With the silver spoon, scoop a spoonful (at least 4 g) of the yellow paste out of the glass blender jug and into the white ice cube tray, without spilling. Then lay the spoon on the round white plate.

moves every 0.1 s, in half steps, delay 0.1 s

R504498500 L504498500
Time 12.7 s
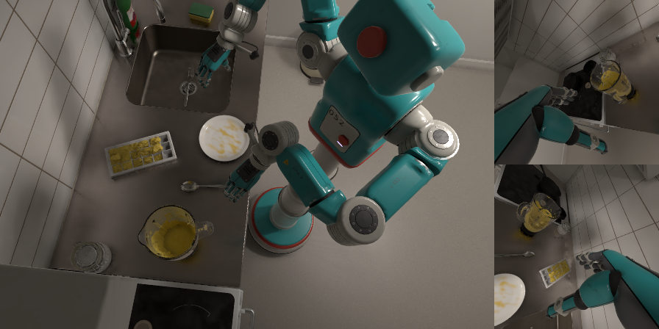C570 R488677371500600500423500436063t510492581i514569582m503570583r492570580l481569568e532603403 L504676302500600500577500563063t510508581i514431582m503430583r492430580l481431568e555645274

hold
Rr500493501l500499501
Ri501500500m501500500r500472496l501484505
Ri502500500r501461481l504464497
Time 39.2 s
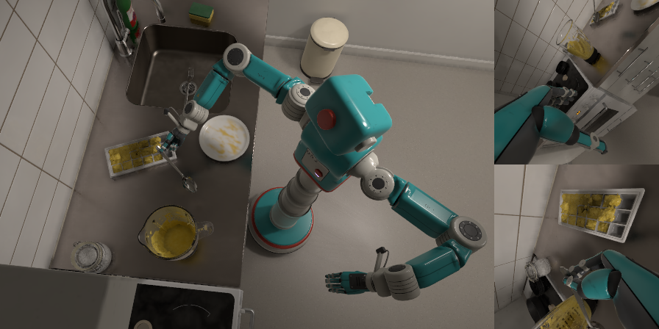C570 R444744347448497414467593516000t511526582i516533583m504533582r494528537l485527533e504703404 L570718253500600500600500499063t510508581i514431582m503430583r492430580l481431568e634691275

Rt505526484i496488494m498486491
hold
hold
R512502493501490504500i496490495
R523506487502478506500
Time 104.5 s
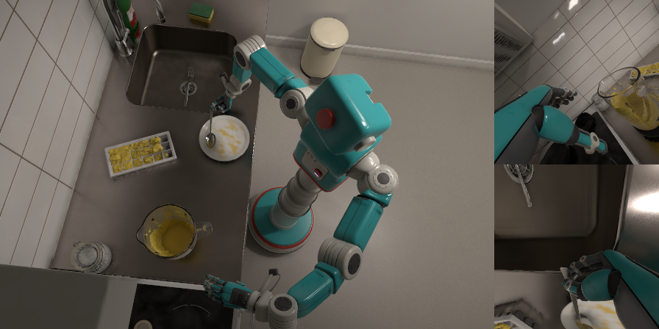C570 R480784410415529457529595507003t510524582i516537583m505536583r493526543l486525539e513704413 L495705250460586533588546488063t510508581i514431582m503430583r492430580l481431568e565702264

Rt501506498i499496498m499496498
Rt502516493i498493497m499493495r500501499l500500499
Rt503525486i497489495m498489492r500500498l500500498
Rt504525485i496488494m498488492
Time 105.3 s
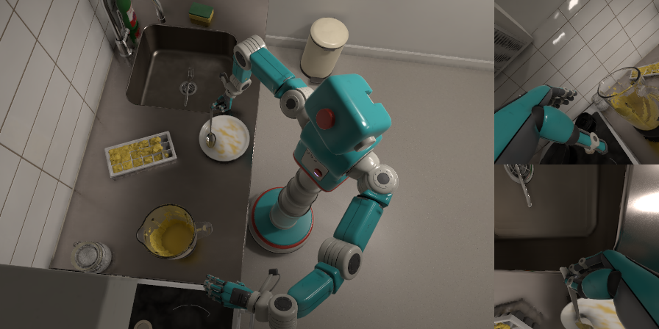C570 R480784410415529457529595507000t510527582i517534583m505534583r493526540l486526537e513704413 L495705250460586533588546488063t510508581i514431582m503430583r492430580l481431568e565702264

hold
hold
hold
Ri497486493r500501499l500501499
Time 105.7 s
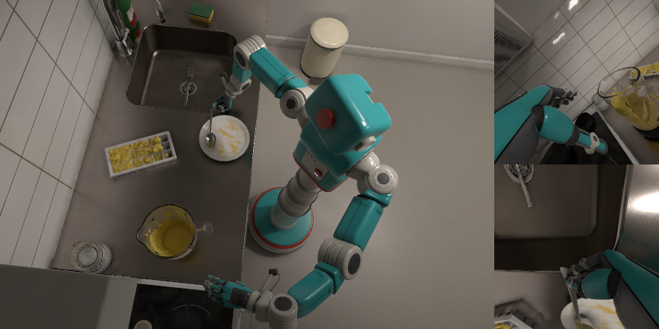C570 R480784410415529457529595507000t510527582i514534583m505534583r494526539l487525535e513704413 L495705250460586533588546488063t510508581i514431582m503430583r492430580l481431568e565702264

hold
hold
Ri496488494r500501499
hold
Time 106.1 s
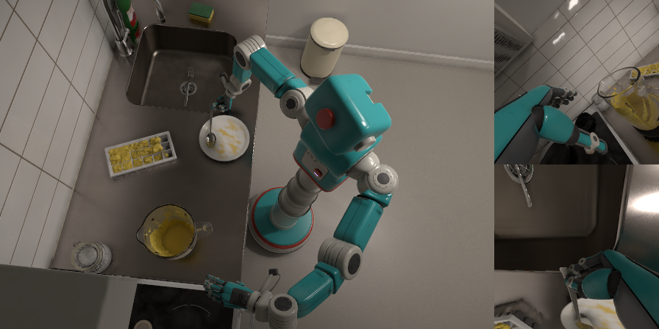C570 R480784410415529457529595507000t510527582i516534583m505534583r494527538l486526534e513704413 L495705250460586533588546488063t510508581i514431582m503430583r492430580l481431568e565702264

hold
R501488497508498505500
R500478496517496511500
R502470493520496514500
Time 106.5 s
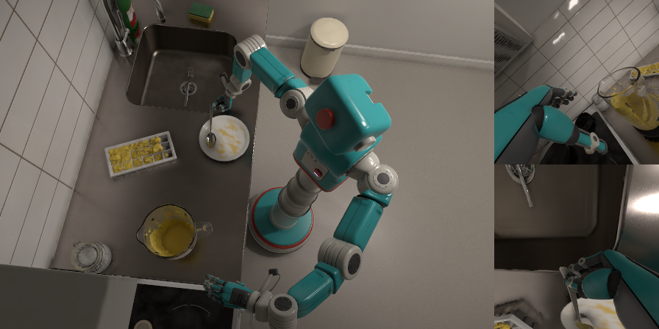C570 R480782410414529458527596511000t510527582i517533583m505534583r494528537l486526534e514702414 L495705250460586533588546488063t510508581i514431582m503430583r492430580l481431568e565702264

R502466493523496515500
R499460492525496514500
R497458491526494512500
R495452487523494511500
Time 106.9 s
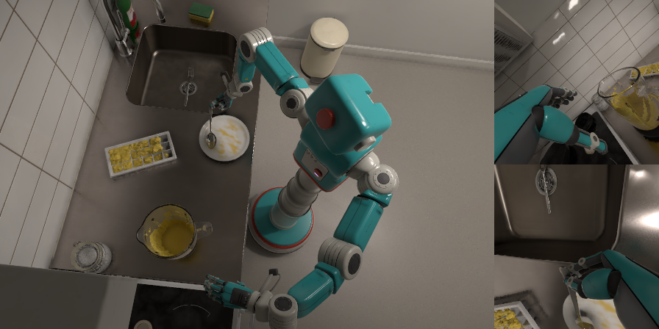C570 R479776409413527460518595526000t510527582i517533583m505534583r494528537l486526534e517697416 L495705250460586533588546488063t510508581i514431582m503430583r492430580l481431568e565702264

R493448486522494509500
R492446484522492507500
R491446482522492507500
R492446484520494508500
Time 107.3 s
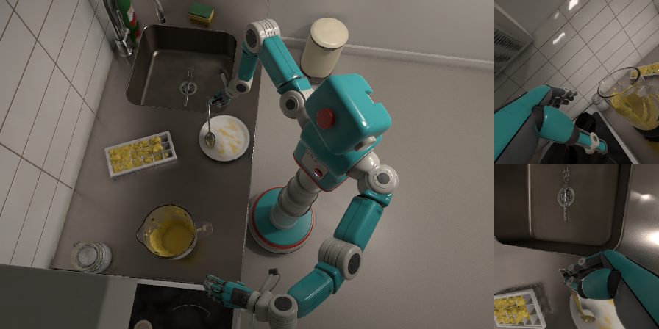C570 R477764405413529460510589544000t509527582i517533582m505535583r494528537l486526534e520687416 L495705250460586533588546488063t510508581i514431582m503430583r492430580l481431568e565702264

R493450486517494506500t506525485m498485490l500501500
R494460489515496505500
R497472492510498505500
R500486496505498502500
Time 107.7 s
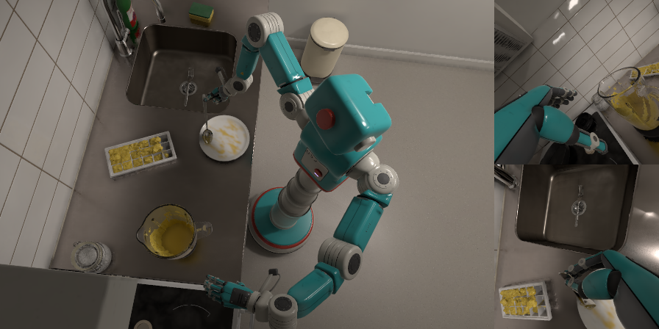C570 R474755402413531461505583555000t508528581i517532582m504535584r494528537l486527534e521680413 L495705250460586533588546488063t510508581i514431582m503430583r492430580l481431568e565702264

Rt508525485m498483489
R503498501
hold
hold
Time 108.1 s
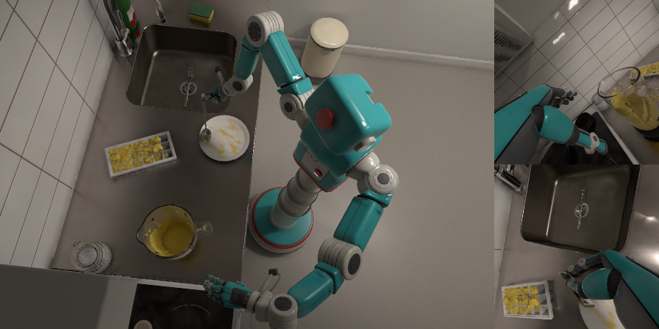C570 R474754402413531461504583556000t508527582i517532582m505535584r494528537l486527534e521680413 L495705250460586533588546488063t510508581i514431582m503430583r492430580l481431568e565702264

Re484494487
Re475490479
Re472490476
Rt509525485e472492476
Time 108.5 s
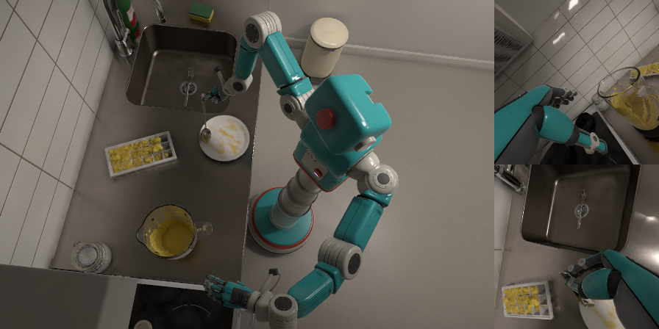C570 R474754402413531461504583556000t508527582i517532582m505535584r494528537l486527534e517678410 L495705250460586533588546488063t510508581i514431582m503430583r492430580l481431568e565702264

Re473494474
Re472494472
R500494500500498500500e478492474
R490484495498494501500e491486482
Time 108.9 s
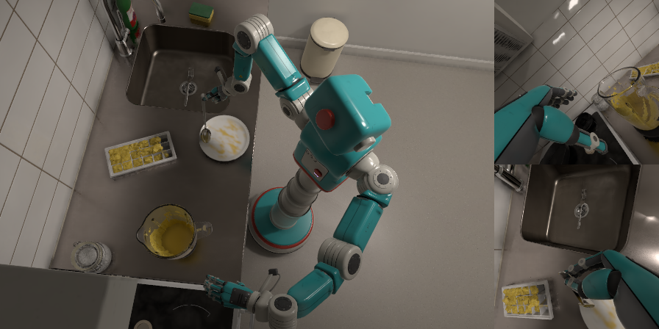C570 R474754402413531461504583556000t509527582i517532582m505535584r494528537l486527534e511677404 L495705250460586533588546488063t510508581i514431582m503430583r492430580l481431568e565702264

R478470491496488501500
R465458485496482500500
R454448481496478500500t510525484i495489494m497482488
R449446472494474500500
